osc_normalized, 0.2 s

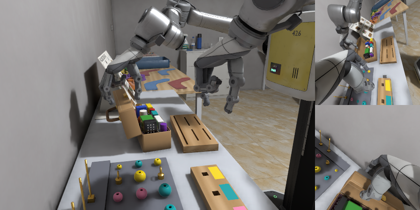R 708 77 171, -3 0 -100, 99 10 -3, 62, tips 12 12 134, 26 89 135, 7 90 135, -11 43 71. L 504 288 204, 1 0 -100, -50 86 0, 27, tips 14 -21 135, 16 -80 136, 7 -47 80, -11 -43 71. Base. Camera 698 730 354, -13 -94 -31, -99 15 -3

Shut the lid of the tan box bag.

[-0.001, 0.003, 0.001, -0.003, 0.006, 0.008, -0.18, 0.000, 0.000, 0.000, 0.000, 0.000, 0.000, 0.000, 0.000, 0.000, 0.000, 0.000, 0.000, 0.000, 0.000, 0.000, 0.000, 0.000, 0.000, 0.49, 0.000, 0.000, 0.000, 0.000, 0.000, 0.000, 0.000, 0.000, 0.000, 0.000, 0.000, 0.000, 0.000, 0.000, 0.000]
